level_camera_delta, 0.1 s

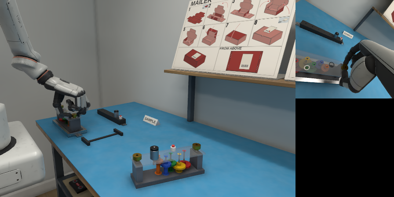R -315 289 875, 6 100 3, 95 -7 31, 6, tips 20 46 154, 28 85 157, 9 62 99, -14 58 89, -31 58 80. Base. Camera 361, 0 23 97, 100 1 0

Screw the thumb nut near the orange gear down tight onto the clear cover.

R500500501500500500494t505503498i498497499m500500500r500500500l501500500 B500500500
